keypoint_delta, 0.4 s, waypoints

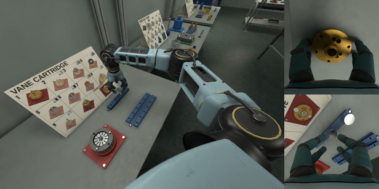R -138 475 451, 1 100 0, 96 0 28, 28, tips 18 -22 131, 19 22 131, -19 22 131, -19 -22 131. L -587 557 -167, 0 100 1, 20 0 98, 112, tips 18 65 131, 19 -66 132, -19 -66 132, -19 66 131. Base. Camera 572, 0 76 65, 100 0 0

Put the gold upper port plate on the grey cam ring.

R500501500495499498504499502t500500500i500500500m500500500r500500500 L498500500498500490502500510t500492499i500507499m500507499r500492499 B500500500
